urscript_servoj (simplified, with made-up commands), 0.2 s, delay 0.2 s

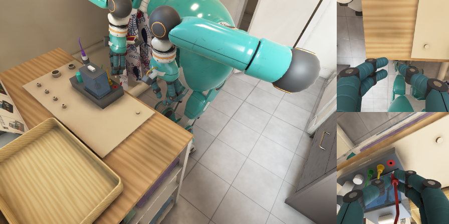R joints 134 43 -77 113 99 -92 21, 415 10 980, 24 -5 -97, 19 98 -1, 3, tips 0 -10 145, 12 9 146, -12 9 147. L joints 127 95 -74 127 -62 97 -15, 375 263 1015, -1 0 -100, 22 -98 0, 17, tips 0 18 146, 12 -16 147, -12 -16 146. Torso joints 387. Base. Camera 646 604 1451, -43 -49 -76, -78 62 4
right: servoj([2.3342, 0.7433, -1.3442, 1.9793, 1.7214, -1.6002, 0.3625])
right: rq_move(250)
right: set_thumb([0.000, -0.010, 0.145])
right: set_index([0.012, 0.009, 0.146])
right: set_middle([-0.012, 0.009, 0.147])
left: servoj([2.2210, 1.6646, -1.2862, 2.2144, -1.0822, 1.6937, -0.2700])
left: rq_move(221)
left: set_thumb([0.000, 0.018, 0.146])
left: set_index([0.012, -0.016, 0.147])
left: set_middle([-0.012, -0.016, 0.146])
set_torso([0.387])
set_base([0.000, 0.000, 0.0000])

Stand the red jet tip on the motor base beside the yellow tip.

right: servoj([2.2937, 0.7358, -1.3674, 2.0059, 1.6719, -1.5711, 0.3854])
right: rq_move(255)
right: set_thumb([0.000, -0.004, 0.142])
right: set_index([0.012, 0.005, 0.145])
right: set_middle([-0.012, 0.004, 0.145])
left: rq_move(220)
left: set_middle([-0.012, -0.017, 0.146])
set_base([0.000, 0.000, 0.0001])
